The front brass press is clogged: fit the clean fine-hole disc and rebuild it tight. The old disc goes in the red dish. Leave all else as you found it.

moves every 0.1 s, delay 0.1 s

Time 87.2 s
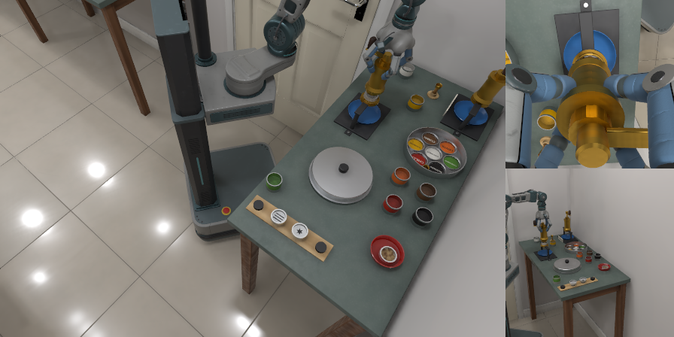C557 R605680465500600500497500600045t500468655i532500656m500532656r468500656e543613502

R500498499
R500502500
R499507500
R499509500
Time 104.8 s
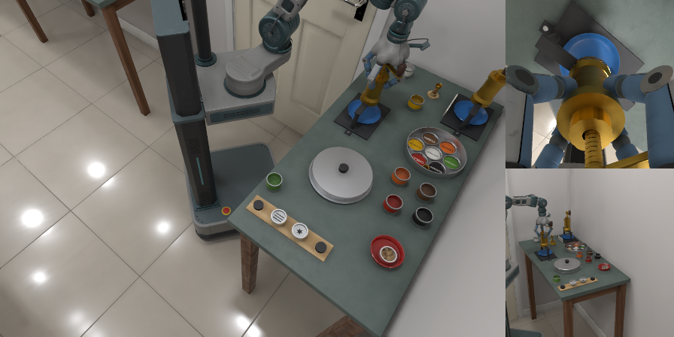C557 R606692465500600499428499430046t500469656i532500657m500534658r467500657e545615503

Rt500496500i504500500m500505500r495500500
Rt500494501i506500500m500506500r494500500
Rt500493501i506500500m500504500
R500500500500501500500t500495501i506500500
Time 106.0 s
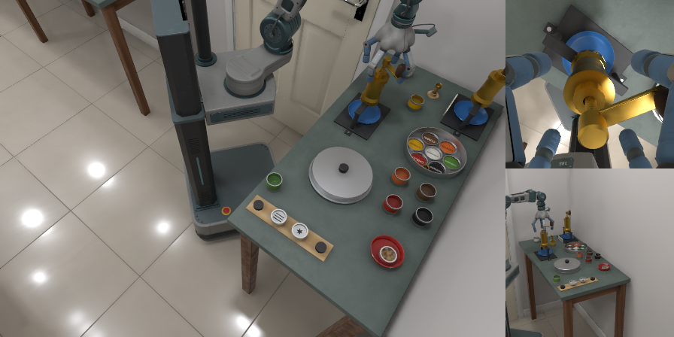C557 R605677465503600497426501433109t500436657i566500657m500564657r437500658e541613504

R495452503491500485500
R489456505491500485500
R483461509491500486500
R479469512492500488500
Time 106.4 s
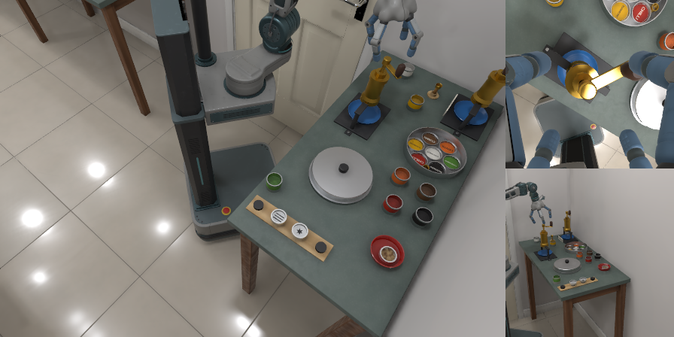C557 R603656466525596485427508433109t500436657i565500657m500564657r436500658e528611513

R478477514493500491500
R480483512495500494500
R482487510497500496500
R489492505
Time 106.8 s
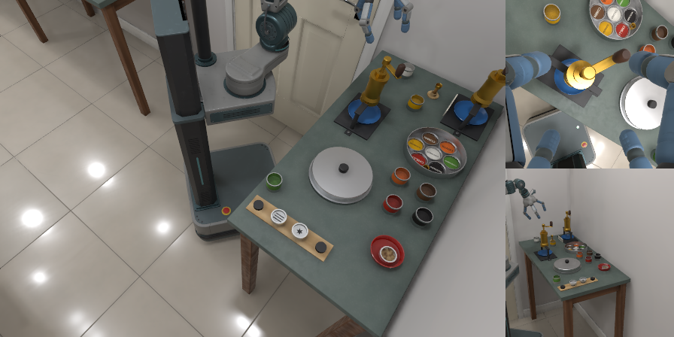C557 R594645471539589475428512431109t500436657i565500657m500564657r436500658e512611524

R496498501500500500500
hold
R501500500
hold
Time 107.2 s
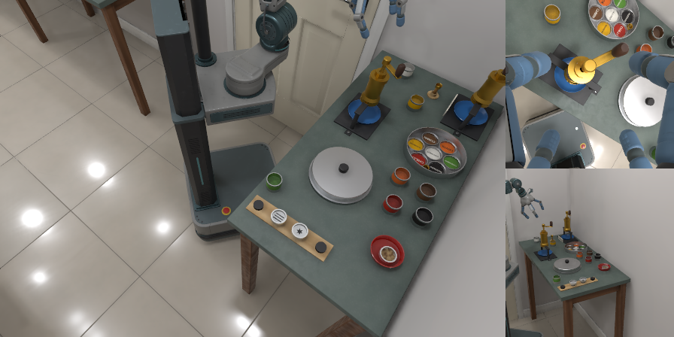C557 R592643472540588474428512431109t500436657i565500657m500564657r436500658e509612526

hold
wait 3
R500501499
hold
hold
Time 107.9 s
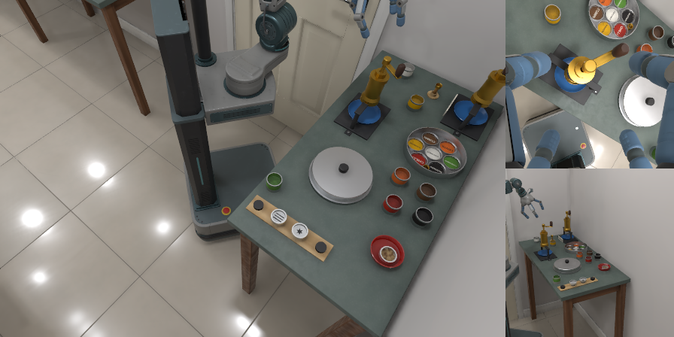C557 R592643472540588474428512431109t500436657i565500657m500564657r436500658e509612526

hold
hold
hold
hold
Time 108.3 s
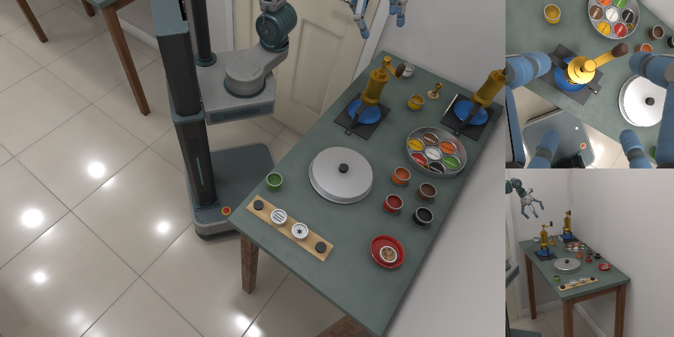C557 R592643472540588474428512431109t500436657i565500657m500564657r436500658e509612526

hold
hold
hold
hold
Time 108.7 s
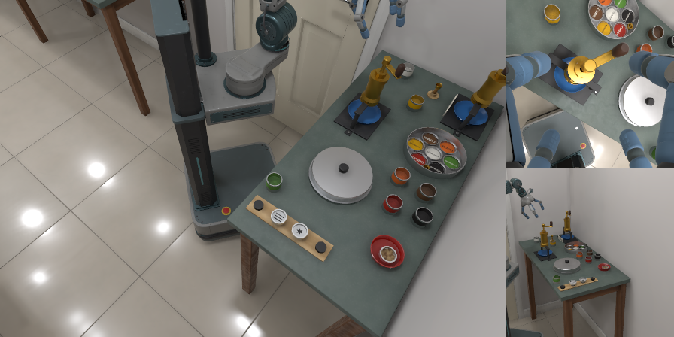C557 R592643472540588474428512431109t500436657i565500657m500564657r436500658e509612526

done
